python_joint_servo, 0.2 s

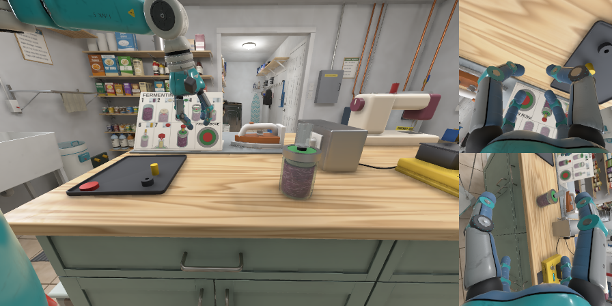R joints 31 60 10 119 -63 86 -129, 373 -255 312, 15 83 -54, 98 -5 19, 126, tips 0 -73 123, 72 0 123, 0 72 123, -72 0 123. L joints 65 96 -58 125 -95 78 -117, 413 407 189, 30 9 -95, -92 -24 -32, 46, tips 0 29 123, 29 0 123, 0 -30 123, -29 0 123. Torso joints 508. Base. Head 40 19. Camera 147 61 244, 72 61 -33, 65 -76 0
right.servo_j([0.534, 1.051, 0.172, 2.072, -1.108, 1.507, -2.245])
right.gripper.move(0.126)
right.move_thumb(0.000, -0.073, 0.123)
right.move_index(0.072, 0.000, 0.123)
right.move_middle(0.000, 0.072, 0.123)
right.move_ring(-0.072, 0.000, 0.123)
left.servo_j([1.137, 1.669, -1.011, 2.180, -1.653, 1.365, -2.040])
left.gripper.move(0.046)
left.move_thumb(0.000, 0.029, 0.123)
left.move_index(0.029, 0.000, 0.123)
left.move_middle(0.000, -0.030, 0.123)
left.move_ring(-0.029, 0.000, 0.123)
torso.move(0.508)
base.move(0.000, 0.000, 0.000)
head.move(0.706, 0.338)

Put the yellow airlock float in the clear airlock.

right.servo_j([0.534, 1.052, 0.173, 2.073, -1.109, 1.507, -2.244])
left.servo_j([1.052, 1.805, -1.030, 2.170, -1.605, 1.279, -2.165])
left.move_index(0.030, 0.000, 0.123)
head.move(0.704, 0.338)
